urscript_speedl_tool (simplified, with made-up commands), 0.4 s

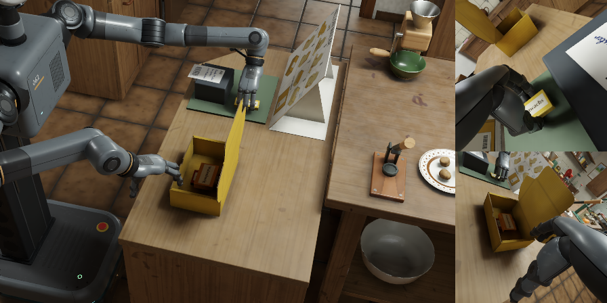R -146 1188 1030, 8 100 4, 85 -9 52, 96, tips 17 -13 122, 29 106 123, 6 107 124, -18 107 121. L 114 1354 1559, 2 100 -1, 21 0 98, 36, tips 17 -18 123, 26 -70 124, 6 -69 124, -15 -69 121. Base. Camera 2179, 3 72 70, 100 -4 0

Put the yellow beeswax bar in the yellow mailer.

right: speedl(in_tool([0.000, 0.000, 0.000, 0.00, 0.00, 0.00]), a=5)
right: rq_move(0)
right: set_thumb([0.000, 0.000, 0.000])
right: set_index([0.000, 0.000, 0.000])
right: set_middle([0.000, 0.000, 0.000])
right: set_ring([0.000, 0.000, 0.000])
left: speedl(in_tool([0.000, 0.001, -0.023, 0.00, 0.00, 0.00]), a=5)
left: rq_move(199)
left: set_thumb([0.000, 0.000, 0.000])
left: set_index([0.000, 0.000, 0.000])
left: set_middle([0.000, 0.000, 0.000])
left: set_ring([0.000, 0.000, 0.000])
set_base([0.000, 0.000, 0.000])
